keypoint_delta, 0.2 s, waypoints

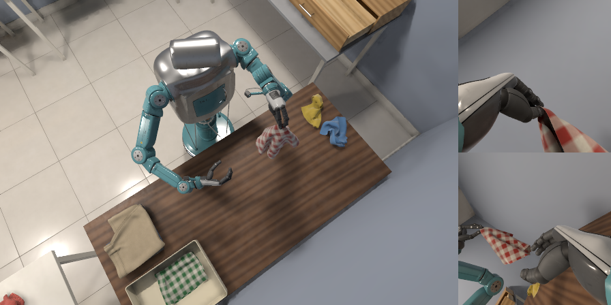R -20 1174 287, 57 -21 80, 81 -1 -58, 45, tips 15 17 124, 21 77 125, 4 76 125. L 210 914 392, 31 60 -74, -23 80 55, 0, tips 14 -37 124, 22 -48 125, 4 -48 124. Base. Camera 1487, 0 96 29, 100 0 0

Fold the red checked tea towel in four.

R515545509483463495494472496t500499500i500500500 L501496501498498498498498498t504472488i497517491m501507496 B500500500
